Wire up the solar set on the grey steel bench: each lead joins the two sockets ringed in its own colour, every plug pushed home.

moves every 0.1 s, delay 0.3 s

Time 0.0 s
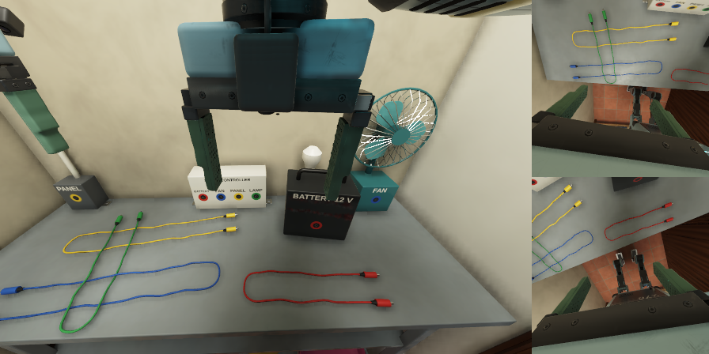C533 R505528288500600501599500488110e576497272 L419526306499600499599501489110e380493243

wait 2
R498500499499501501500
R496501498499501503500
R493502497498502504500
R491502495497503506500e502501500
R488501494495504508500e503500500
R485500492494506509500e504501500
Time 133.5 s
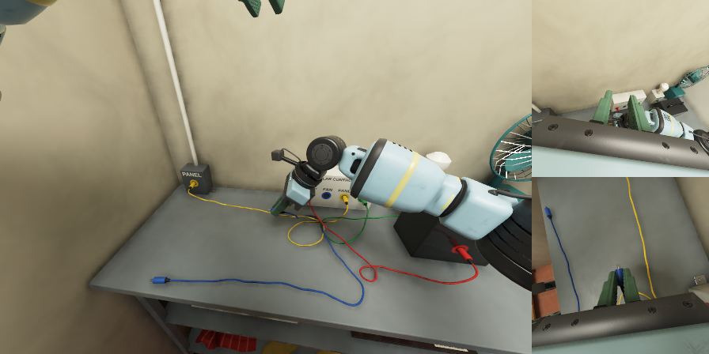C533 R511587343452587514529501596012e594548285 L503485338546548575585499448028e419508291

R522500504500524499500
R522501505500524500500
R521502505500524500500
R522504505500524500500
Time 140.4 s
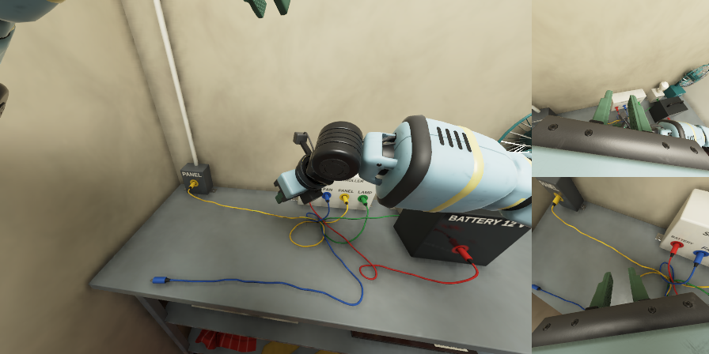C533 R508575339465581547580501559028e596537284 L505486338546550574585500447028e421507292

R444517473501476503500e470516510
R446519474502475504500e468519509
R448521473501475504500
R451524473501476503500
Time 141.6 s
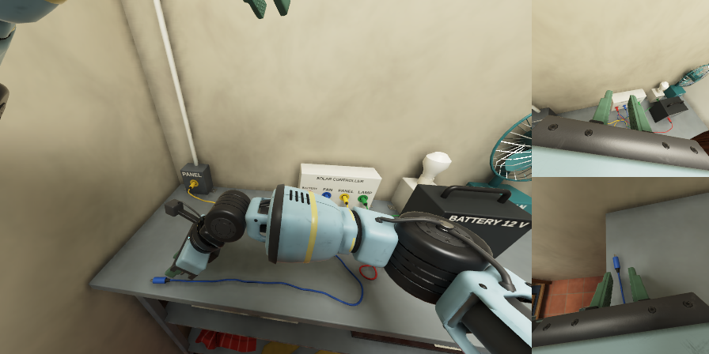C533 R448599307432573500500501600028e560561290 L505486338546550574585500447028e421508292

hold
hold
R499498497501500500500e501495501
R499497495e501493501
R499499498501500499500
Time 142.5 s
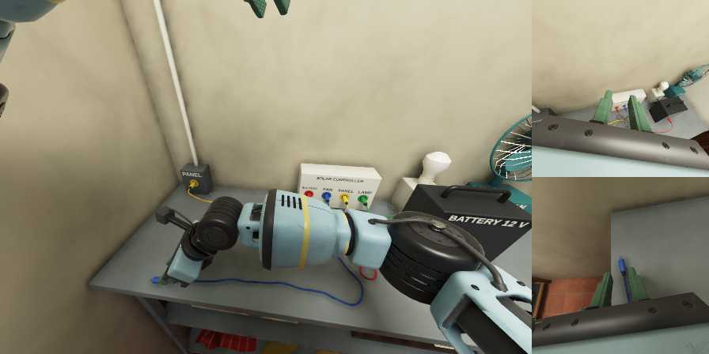C533 R447600306432574500500499600028e559559290 L505486338546550574585500447028e421508292

hold
hold
R500496500
R500493499
R499498499
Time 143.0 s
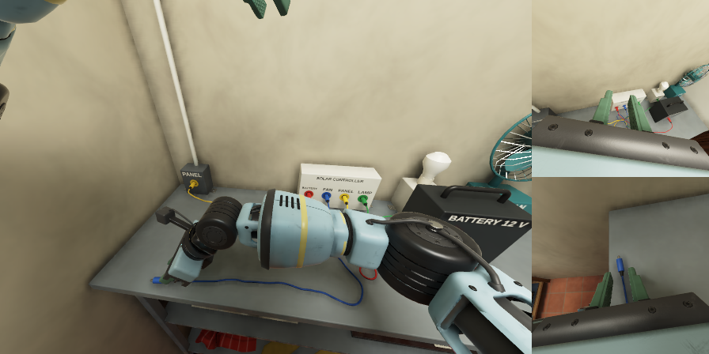C533 R447601306433574500500500600028e558559290 L505486338546550574585500447028e421508292

R498505500499500499500
R498506501
L500500500
hold
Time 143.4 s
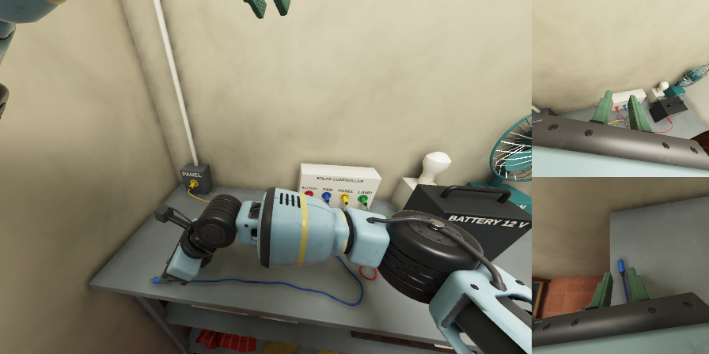C533 R446600306433574500500500600028e558559290 L505486338546550574585500447028e421508292

R501500500
hold
hold
hold
R495504500
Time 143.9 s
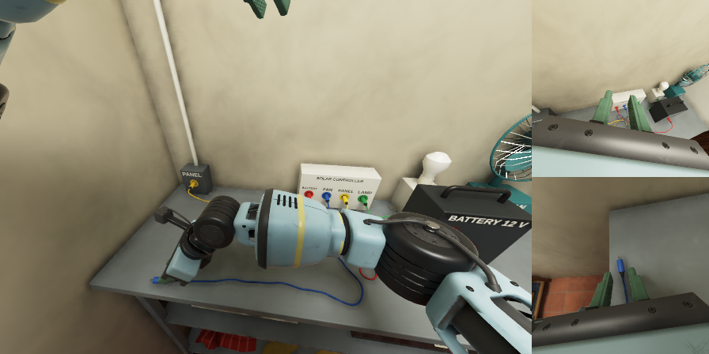C533 R446601306433575499500500600028e557559290 L505486338546550574585500447028e421508292

R489509500
R485513500501500501500
R485515500
R488515500
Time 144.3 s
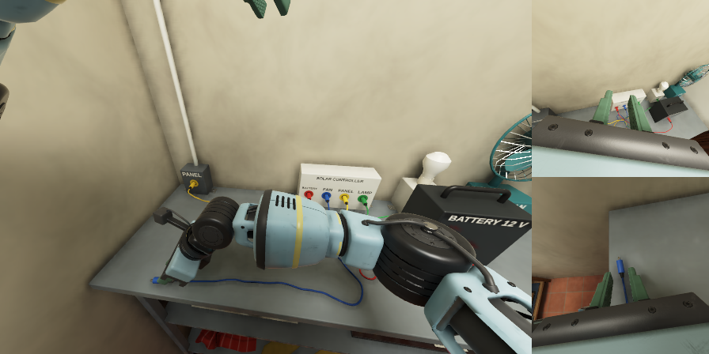C533 R444603306433575499500501600028e555561289 L505486338546550574585500447028e421508292

R491512500
R495509500
R497506499
R499504500
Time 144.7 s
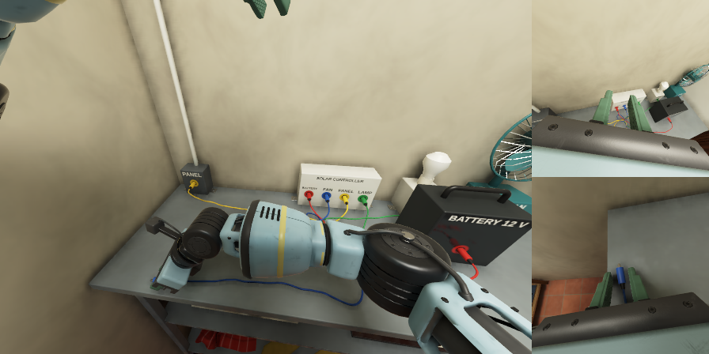C533 R439609306433574500500500600028e550564288 L505486338546550574585500447028e421508292

hold
hold
R499504500499500499472
hold
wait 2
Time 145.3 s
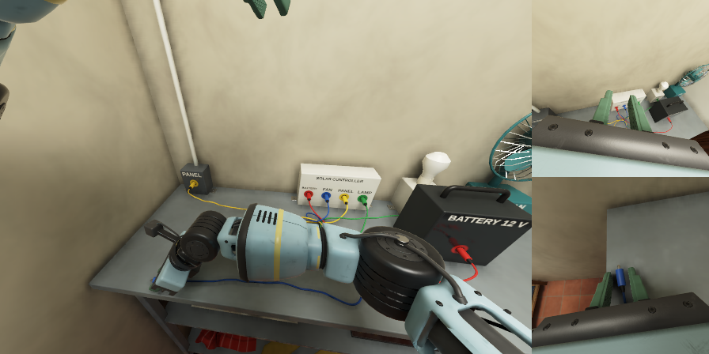C533 R438609306433574500500499600028e549565288 L505486338546550574585500447028e421508292

hold
hold
hold
hold
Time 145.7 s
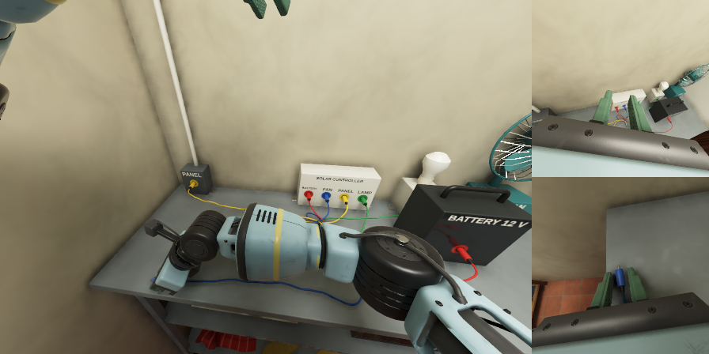C533 R438609307433574501500499600014e549565288 L505486338546550574585500447028e421508292

R501501497
R505497498
R512489499e513491504
R520481500e522486505
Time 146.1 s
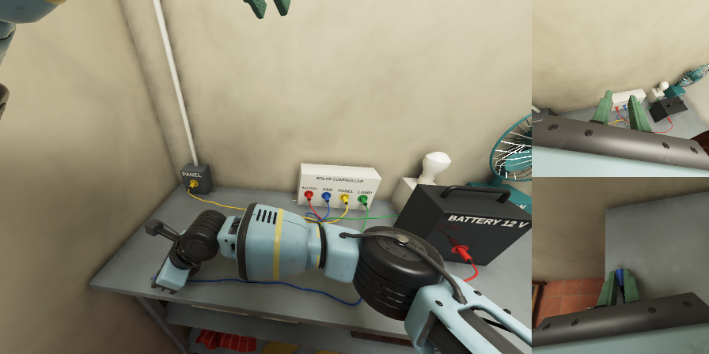C533 R438609307433574501500499600013e549565288 L505486338546550574585500447028e421508292

R531476499e533484505
R544472499500502500500
R553472498500503500500
R557473497500504500500
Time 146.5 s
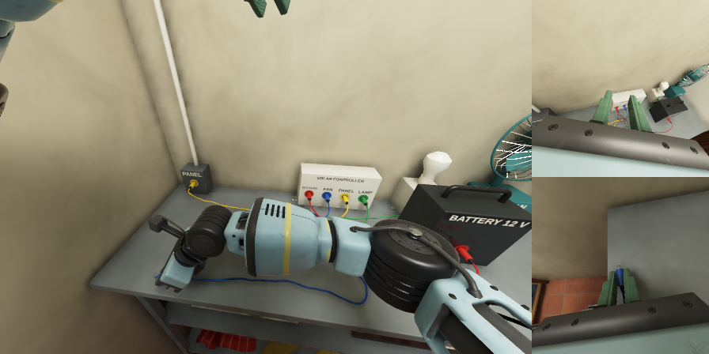C533 R445604306433574500500500600013e558560290 L505486338546550574585500447028e421507292

R558475496500504500500e556484492
R558477496500505499500e557483487
R559479496499506499500e554486483
R559481495499507500500e554489478
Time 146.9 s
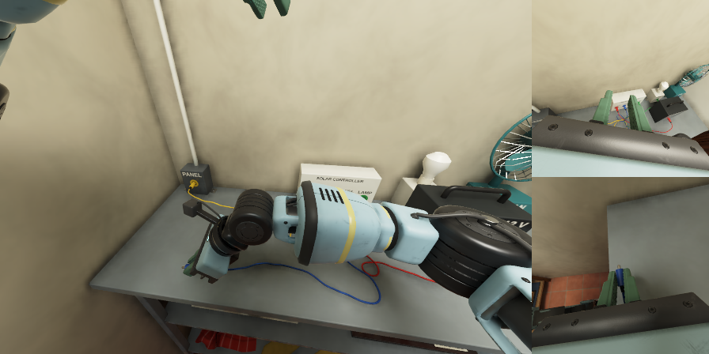C533 R467592305433574504505499600013e582553288 L505486338546550574585500447028e421508292

R560484494500508500500e555491472
R561484494500509500500e553493467
R562487494499510499500e552494462
R562489494499510499500e550496457
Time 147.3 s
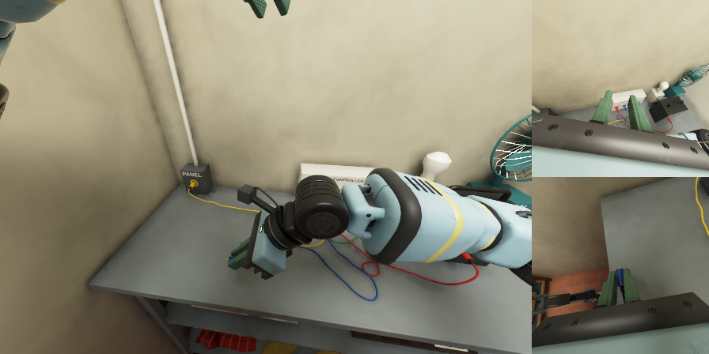C533 R492583303434574510515500599013e606548279 L505485338546550574585500447028e421507292

R562490494500511500500e547496451
R563493494500512500500e542497447
R563495493499513500500e539499442
R563497493499514500500e532500440
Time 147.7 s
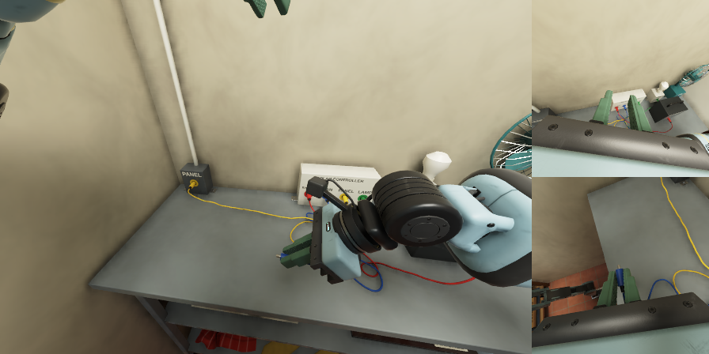C533 R519577301436574520529500596013e628546261 L505486338546550574585500447028e421507292

R563499494500515499500
R563501494500515499500
R563502495500516500500
R563504496499517500500
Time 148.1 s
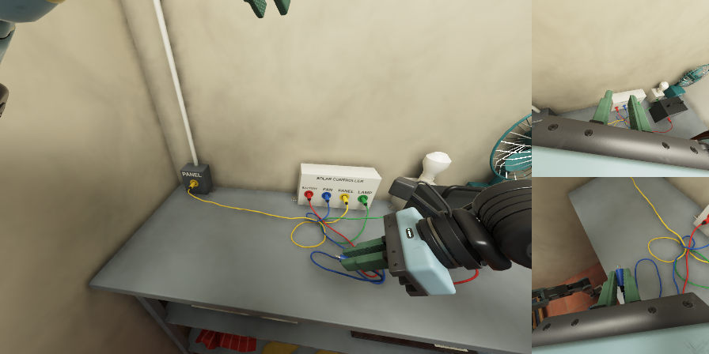C533 R546575298441574532548500588013e643546235 L505486338546550574585500447028e421508292

R563506497499518500500
R563507498500518500500
R564508499500519499500
R564509500500519499500
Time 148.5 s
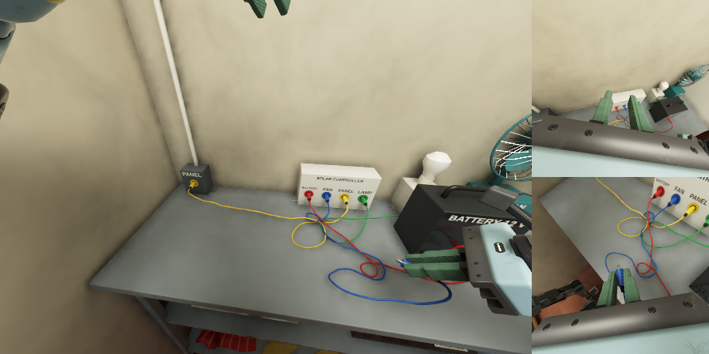C533 R573577296451574545568500574013e648547209 L505486338546550574585500447028e421508292

R564510502500519500500e496501468
R564511505500519500500e496504478
R564511508500519500500
R563512510499519500500
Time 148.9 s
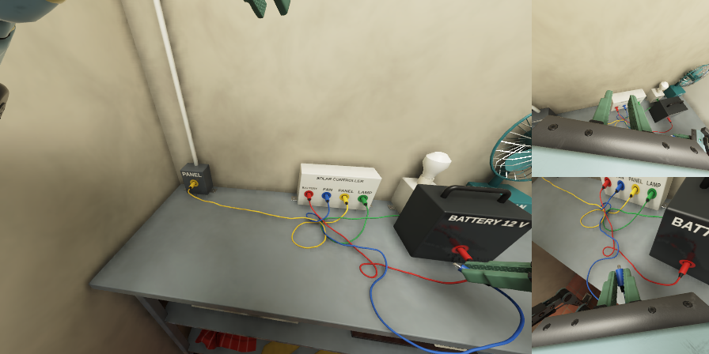C533 R597580296463575556583500555013e647546195 L505486338546550574585500447028e421508292

R563511512500519499500
R562511515500517499500
R561511519500516499500
R560511523500515500500
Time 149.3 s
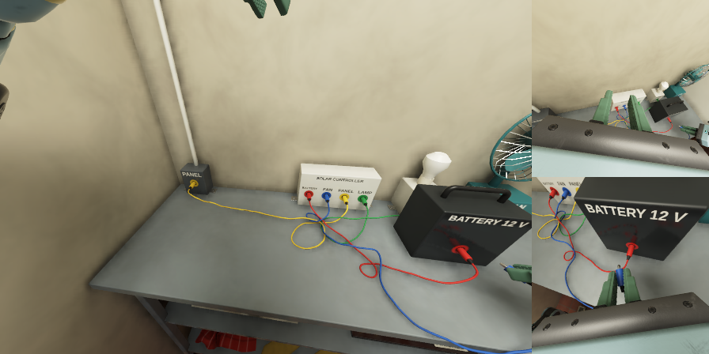C533 R628585300482575564596501527013e646547188 L505486338546550574585500447028e421508292

R558510526500513500500
R556510529500511500500
R553511533500509499500
R551511536500508499500
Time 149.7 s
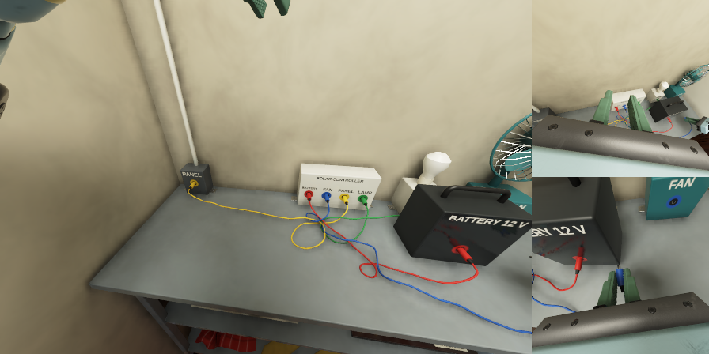C533 R655590308497575566600501504013e647547197 L505486338546550574585500447028e421508292

R546511536500506500500
R538510533e494504549
R527508528501502499500e493503542
R518504521
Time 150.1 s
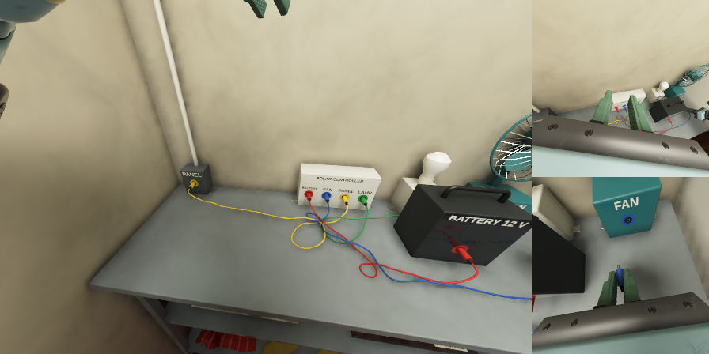C533 R678594321505575566600501491013e647550217 L505486338546550574585500447028e421508292

R510504513
hold
R500500502
hold
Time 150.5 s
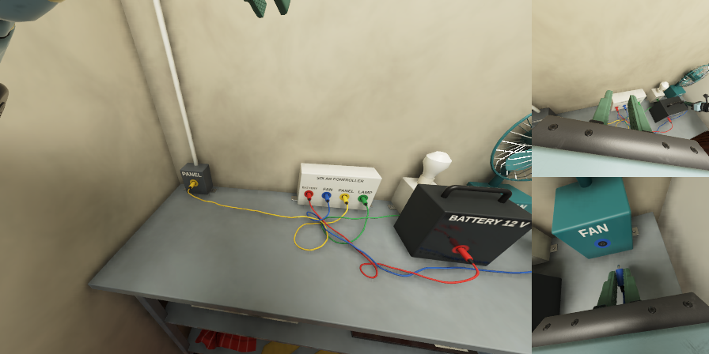C533 R688597331507575566599500488013e645551229 L505485338546550574585500447028e421507292

hold
hold
hold
hold
hold
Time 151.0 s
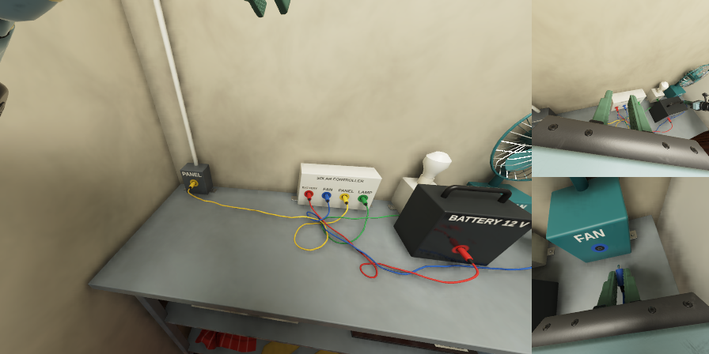C533 R689598332508575566599500488013e644552231 L505485338546550574585500447028e421507292

R494499507
R488498513
R487498516
R489498515
R492499515
R495499514
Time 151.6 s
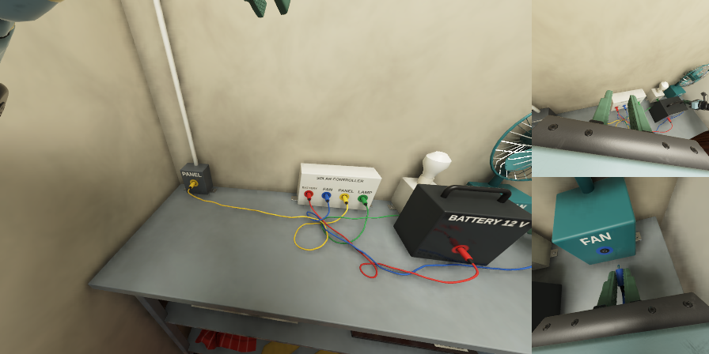C533 R686597336508575566599500488013e643552234 L505485338546550574585500447028e421507292

R497499511
R499500507
R501500506
R501500507501500500500
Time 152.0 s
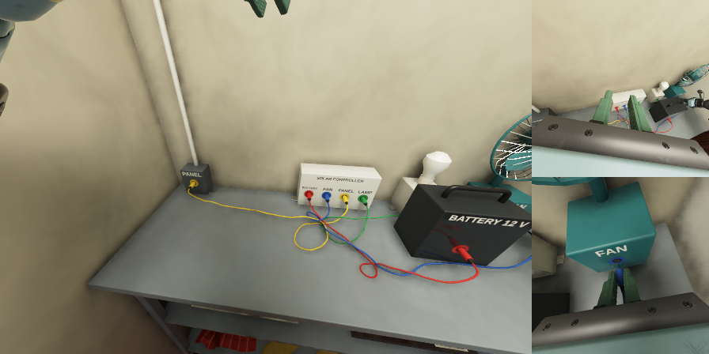C533 R683597342507575566599500488013e641552239 L505485338546550574585500447028e421507292

R501500510
R500499511
R500499513
R501499515
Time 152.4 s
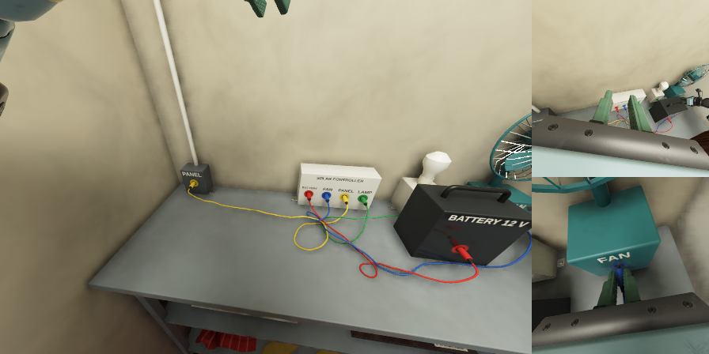C533 R683597344507575566599500488013e640552243 L505485338546550574585500447028e421507292

R501499516
R501499517
R501499518
hold
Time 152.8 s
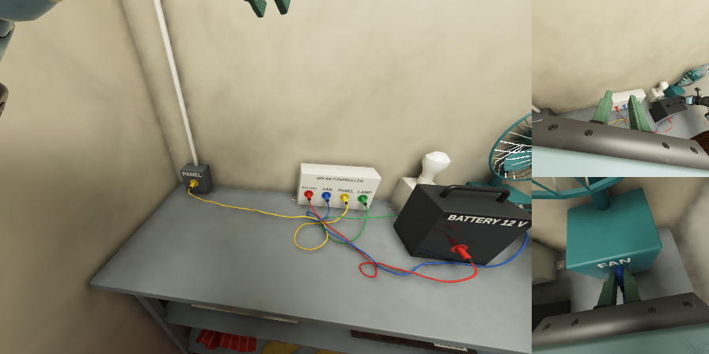C533 R684597346507576564599501488013e638553247 L505485338546550574585500447028e421508292

R501499514
R500499512
R500499510
R499499508
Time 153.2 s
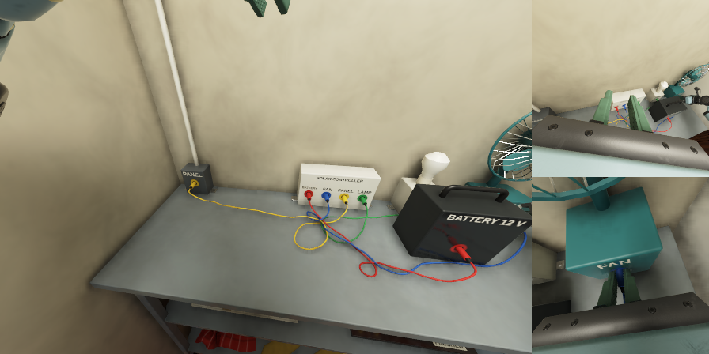C533 R684597347507577563599501488013e638553249 L505485338546549574585500447028e422508293

hold
hold
hold
R499499507503500500521
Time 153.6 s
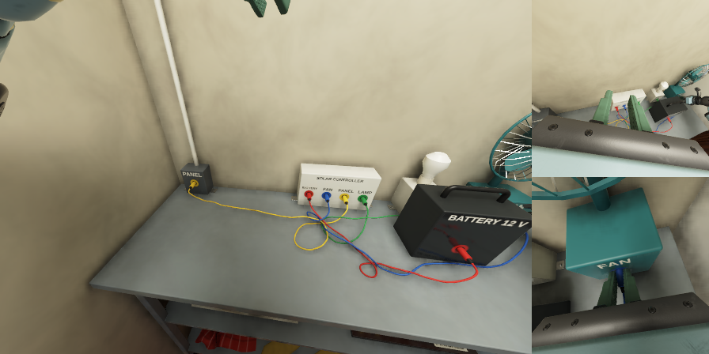C533 R684597346507576565599501488013e639552246 L505485338546550574585500447028e421507292

R499499505
R501499503502500499500
R506499501
R505497499
